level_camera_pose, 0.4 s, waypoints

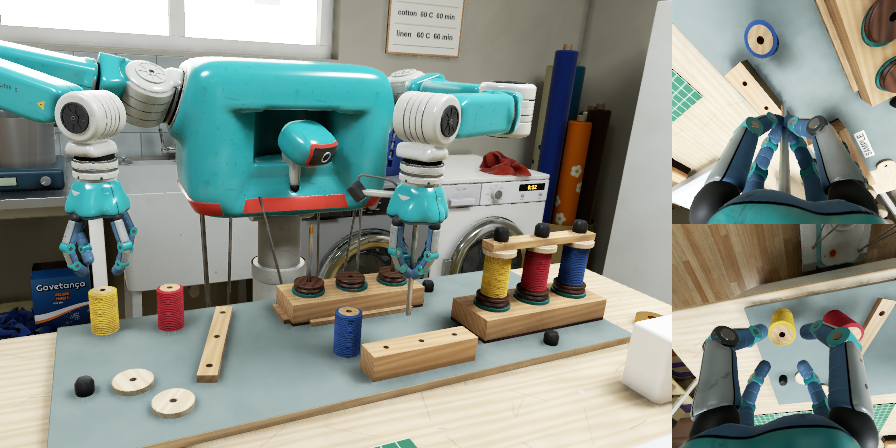R -331 298 753, 0 100 0, 86 0 -52, 50, tips 0 -32 123, 32 0 123, 0 32 123, -32 0 123. L 123 277 728, 0 100 0, -56 0 83, 2, tips 0 8 123, 7 0 123, 0 -8 123, -8 0 123. Base. Camera 422, 1 28 96, 100 -5 0
R417574438500600500586500448050t500500500i500500500m500500500r500500500 L531569432500600500444500583002t500500500i500500500m500500500r500500500 B500500500

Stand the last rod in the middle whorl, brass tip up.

R417575438500600500586500448050t500499500 L519566458500600500490500599000t500484489i477500484m500524483r523500483
